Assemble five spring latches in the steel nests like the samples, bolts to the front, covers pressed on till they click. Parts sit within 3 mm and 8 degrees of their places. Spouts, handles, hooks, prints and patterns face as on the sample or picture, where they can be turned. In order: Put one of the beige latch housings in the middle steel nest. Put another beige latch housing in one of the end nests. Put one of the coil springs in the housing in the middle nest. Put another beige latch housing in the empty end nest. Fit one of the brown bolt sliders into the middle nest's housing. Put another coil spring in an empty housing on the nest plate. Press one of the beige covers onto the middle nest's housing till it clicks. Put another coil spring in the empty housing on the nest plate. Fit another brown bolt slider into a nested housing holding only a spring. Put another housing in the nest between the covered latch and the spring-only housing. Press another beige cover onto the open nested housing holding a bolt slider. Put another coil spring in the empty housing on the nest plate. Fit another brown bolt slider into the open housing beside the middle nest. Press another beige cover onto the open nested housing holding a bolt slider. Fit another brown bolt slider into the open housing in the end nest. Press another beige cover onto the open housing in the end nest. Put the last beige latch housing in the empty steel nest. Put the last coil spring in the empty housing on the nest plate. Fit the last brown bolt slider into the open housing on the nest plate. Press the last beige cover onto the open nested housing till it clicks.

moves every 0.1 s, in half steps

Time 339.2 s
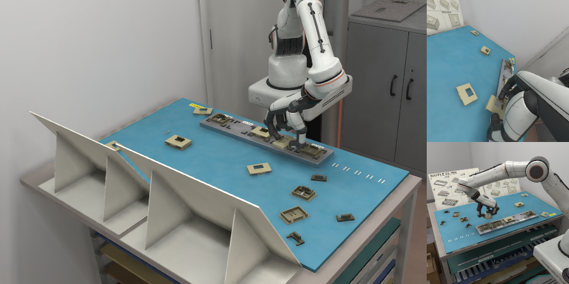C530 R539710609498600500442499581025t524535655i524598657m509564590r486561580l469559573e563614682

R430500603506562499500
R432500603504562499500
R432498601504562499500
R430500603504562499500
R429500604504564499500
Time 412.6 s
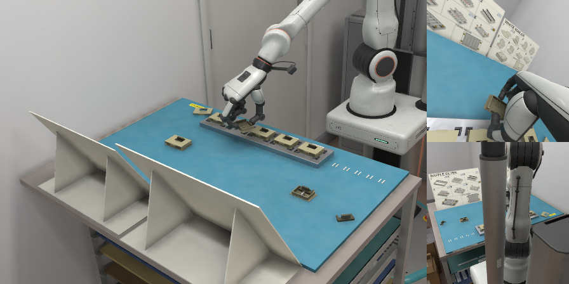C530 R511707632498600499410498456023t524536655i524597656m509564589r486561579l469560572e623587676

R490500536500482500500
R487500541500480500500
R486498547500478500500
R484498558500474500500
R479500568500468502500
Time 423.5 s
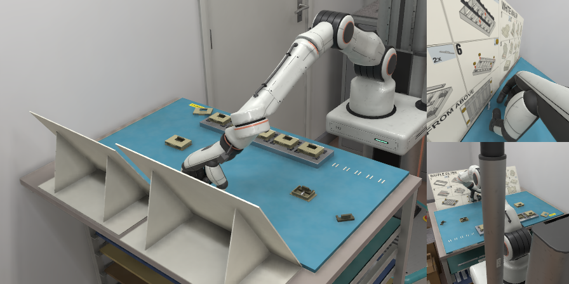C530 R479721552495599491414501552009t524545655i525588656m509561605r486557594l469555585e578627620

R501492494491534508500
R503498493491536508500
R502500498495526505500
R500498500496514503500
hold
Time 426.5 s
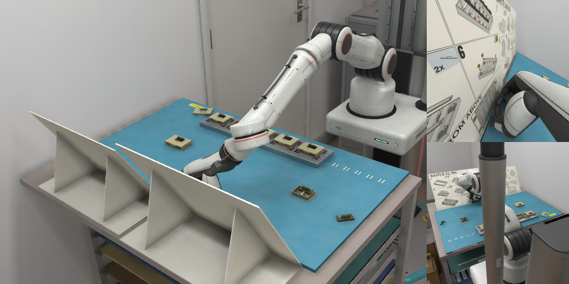C530 R476726547490599486421500561000t524555655i526576658m509562605r486557594l470555585e576634616

R501490504m500499495l501501496
R503482506500498500500t501504498i501495498m500500495r500500496
R514478520500490500500m500500495r500500496l501501496
R526478536500482500500i501496498m500500496r500500496
R537484550500474502500m500500496r500501496l500501497
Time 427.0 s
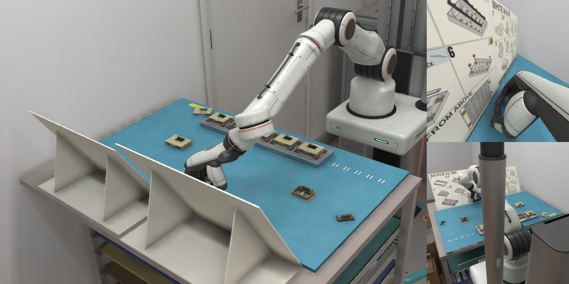C530 R480721553491598485415500553000t525554655i527575657m509562597r486557586l470557578e579625621

R544496555500470500500m500500496r500501496l500501497
R536508547500478500500
R524512530500486500500m500501497r499501497l500501497
R511510514
R503502506m500501498r499502499
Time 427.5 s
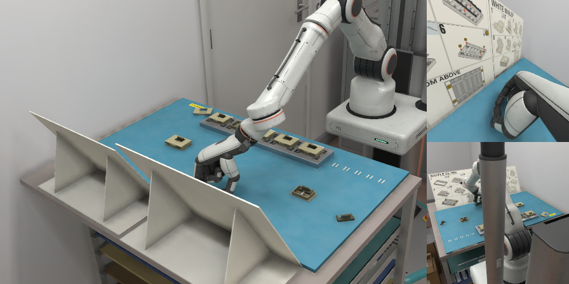C530 R487724561493598484408500540000t525554655i527575657m509563592r486559582l469559574e585612631

hold
hold
hold
R500500502
R502504502
R502506502
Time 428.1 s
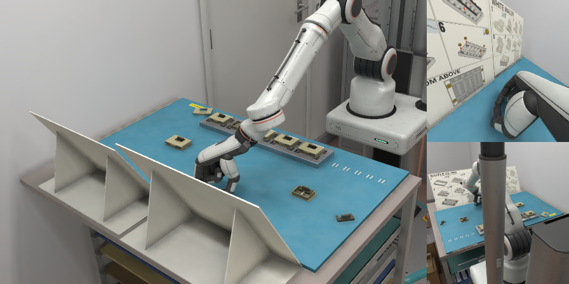C530 R487724561493598484408500540000t525554655i527575657m509563591r485560582l469559574e585612630

R500504502
R500502502
R500502502500500498500
R500504502
R500504502
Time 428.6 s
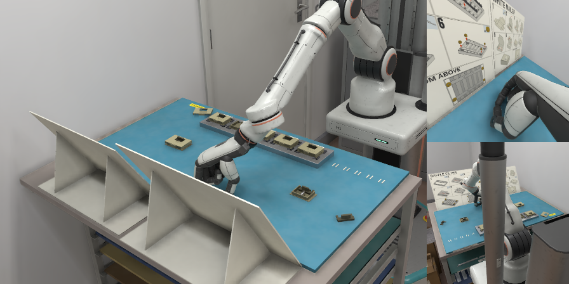C530 R487726561494599484408501540000t525554655i527575657m509563591r485560582l469559574e584613630

R502504502
R502504502
hold
R500498502
hold
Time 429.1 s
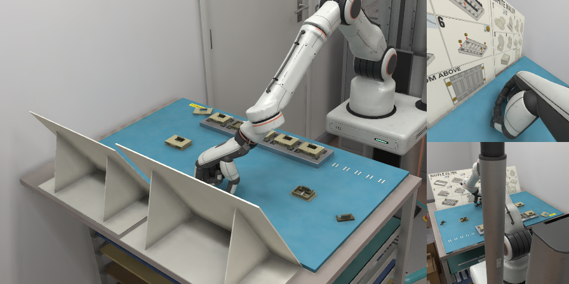C530 R487726561494599484408501540000t525554655i527575657m509563591r485560582l469559574e584613630

hold
hold
hold
hold
Rt500503499i500497499
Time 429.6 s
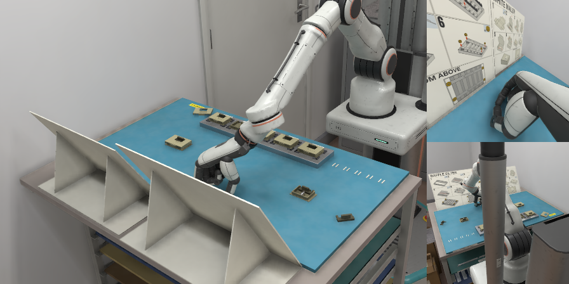C530 R487726561494599484408501540000t525554655i527575657m509563591r485560582l469559574e584613630

R500496502t500501500i500499500
Rt500499500i500501500
R500494500t500498500i500502500
R502486500t500498500i500502500
R502478502500502500500i500503500m500500503r500499502l500499502
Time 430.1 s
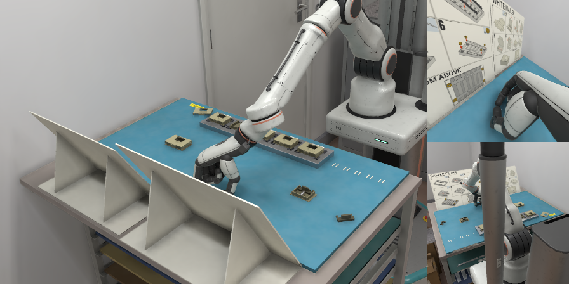C530 R487725561494599484408501540000t525553655i526577657m509563591r485560582l469559574e584612630

R502474502502512500500t500494500i499508500m500499507r501497504
R504474501506524497500t500493499i499509499m500500509r501496505l501496505
R509484503511538494500t500495499m500499508r500497505l501498505
R513494504513552492500t500499500m500499505r500500503
R514502502512556490500i499501500m500500503r500500503l501500502
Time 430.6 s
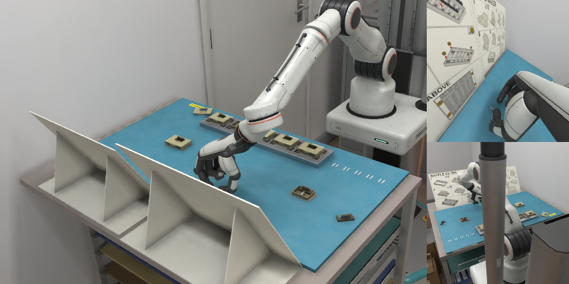C530 R489720562494600494427500568007t524546654i525587656m509561603r486556589l469556580e583618624

R513502504512556488500m500500503r500500503l501500502
R509502505510542488500r500500503l500500503
R507502503505524493500r500501502
R504500501502510498500r500501502l500500502
hold
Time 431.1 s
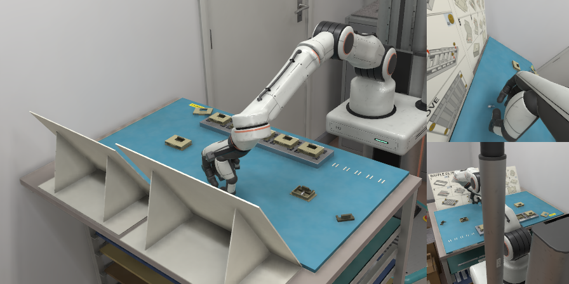C530 R491720562499600500448500585007t524546655i525588657m509561605r486556593l469556584e577633616

hold
hold
R501498504500496498500
R499498504500490500500
R497498507500474500500
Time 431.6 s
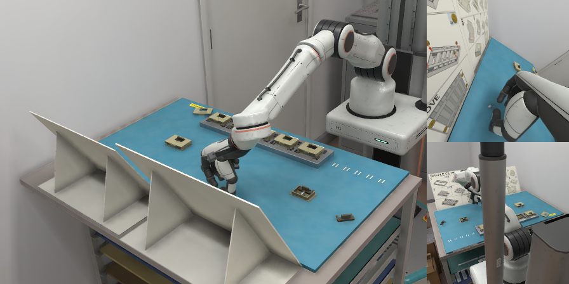C530 R491720563500600500442500582007t524547655i525588657m509561605r486557593l469555584e577632616

R497498509500458500500
R496496513500444500500
R494496513500436500500
R496496513498442500500
R498496511498452502500
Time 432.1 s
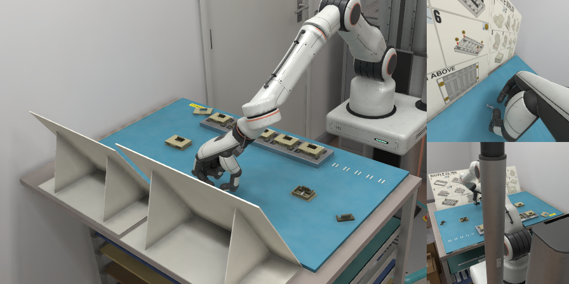C530 R489720565501600501410500543007t524547655i525588657m509561605r486557593l469556584e583616627

R497496509498468502500
R499498504498484500500
R501498504498494500500
hold
R500496502
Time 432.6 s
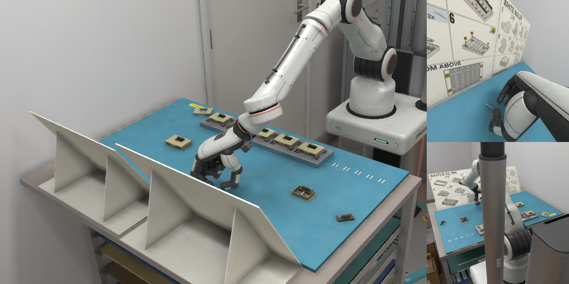C530 R489720566500600500405500532007t524547655i525588657m509561605r486557593l469556584e585612631

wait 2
R500500498500502500500
R497504492500504500500
R496512487500506500500
R498518486500508500500
R499518492
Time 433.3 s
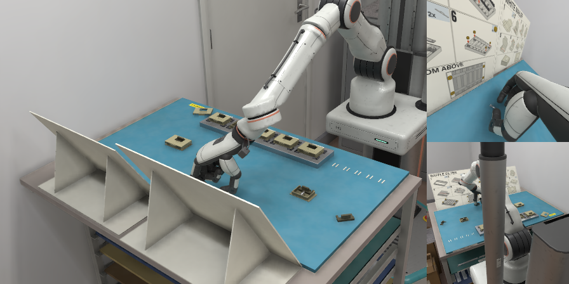C530 R488723563500600500407500536007t524547655i525588657m509561605r486557593l469556584e583615627

R500514498500502500500t500503500i500497500
R500508500t500505500i501495500
R500504502i501495500
R500504502t500503500i501495500
Rt500503500i500495500
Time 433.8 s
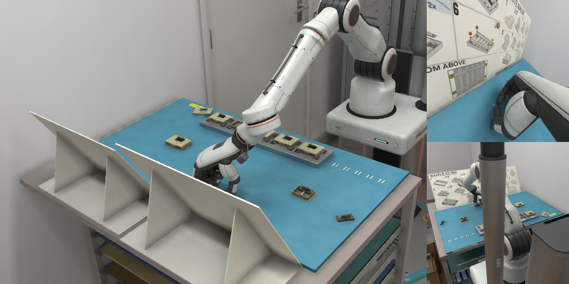C530 R488726563500600500407500537000t525551655i526582657m509561605r486557593l469556584e582617626

R502502502i500495500
Rt500503500i500495500
Rt500504500i501495500
Rt500504500
Rt500500499i500499499
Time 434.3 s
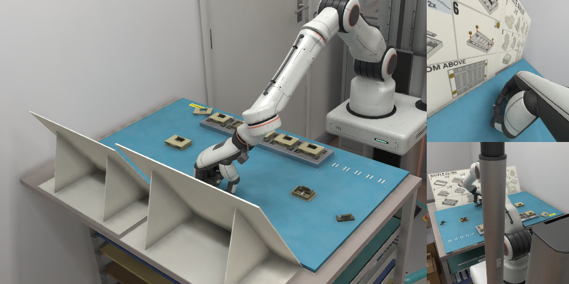C530 R488726563500600500407500537000t524555655i527576657m509561605r486557593l469556584e582617626

Rt500502497i500497497m500500496r500501497l501501497
Rm500499495r500500496l501501496
R500494502t501504499m500500495r500500496
R500482502i501497499m500500495r500500496l500501497
R501460508m500500495r500500496l500501497
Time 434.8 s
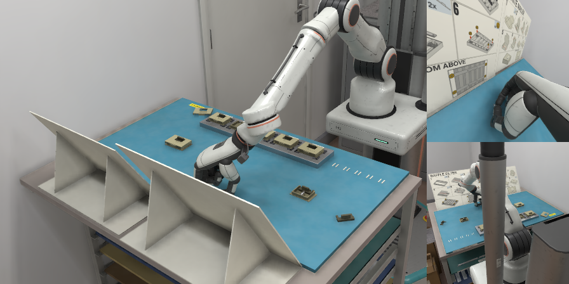C530 R488725563500600500407500537000t525555654i526576656m509561599r486557588l470557580e582616627

R505442517500502500500m500500496r500501496l500501497
R510436545500506500500m500500496r500501496l500501497
R517446576500508500500
R523466608500510500500t500503498m500501497r499501498l500501497
R528484625500512500500
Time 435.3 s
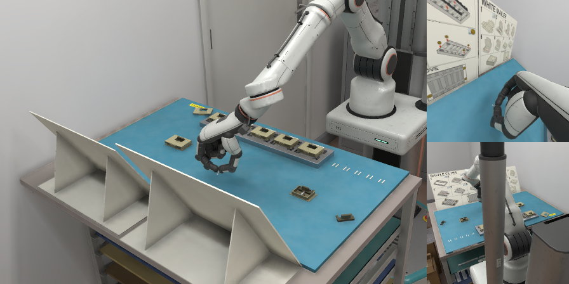C530 R492711578499600500409500542000t525555655i527576657m510562593r486558583l469559575e589604638

R529494633502514500500m500502499r499502498
R529498633502514500500
R530500637502514498500
R530500637502516498500
R530500637504516499500
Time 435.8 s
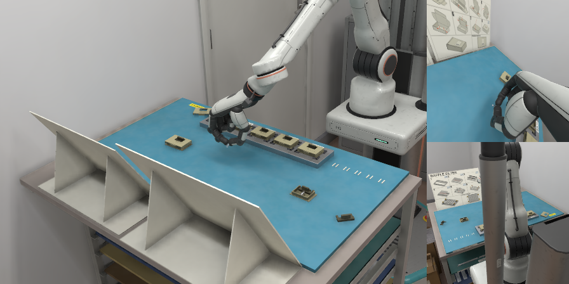C530 R500711614500600499415500553000t524555654i527576657m510563592r486560581l469559574e600593657

R530502637504514499500
R529506635502514500500
R529512631502514500500
R526518617504512499500
R521520598504510499500
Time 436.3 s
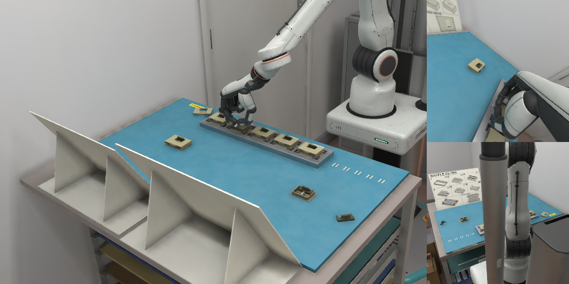C530 R507713646500600499422501562000t524555654i527576657m510564592r486560581l469559574e612588670

R513514565504508499500
R508508533
R502502512502502500500
hold
hold
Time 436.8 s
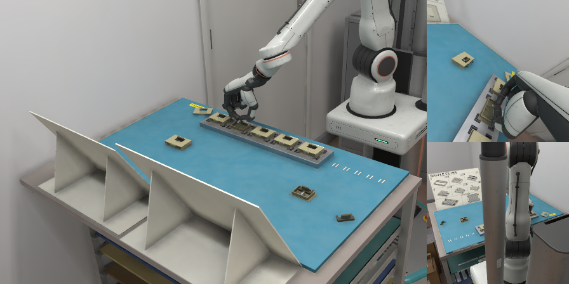C530 R510716658500600500425501566000t524555654i527576657m510564592r486560581l469559574e614588672

hold
hold
hold
R500500498
hold
hold
